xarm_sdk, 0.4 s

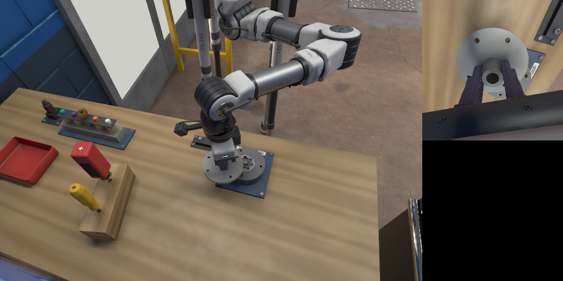R 722 3 105, -1 -1 -100, -95 -31 1, 27. Base. Camera 1073 80 681, -57 -16 -80, -14 99 -10
arm.set_servo_cartesian([722.1, 2.7, 105.0, 179.4, -0.2, -71.8])
arm.set_gripper_position(208)
base.move(0.0, 0.0, 0.0)

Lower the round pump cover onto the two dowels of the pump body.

arm.set_servo_cartesian([698.0, 41.4, 101.7, 179.5, -0.2, -99.8])
arm.set_gripper_position(114)
base.move(0.1, 0.2, 0.0)
